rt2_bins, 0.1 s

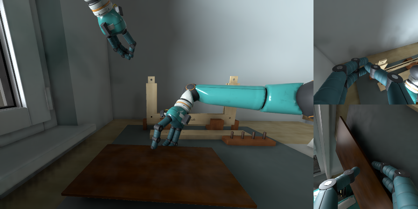R 442 -196 48, -16 72 -67, 16 -65 -74, 24, tips 0 -21 145, 12 20 147, -12 20 147. L 648 -175 362, 51 -61 -60, -79 -62 -4, 0, tips 0 6 145, 12 -3 146, -12 -3 146. Base. Head -29 10. Camera 189 -46 235, 86 -48 -18, -49 -87 0

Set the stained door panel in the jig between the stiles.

0 126 128 129 131 129 128 206 128 128 128 128 128 128 128 128 128 128 128 128 128 128 128 255 128 128 128 128 128 128 128 128 128 128 128 128 128 128
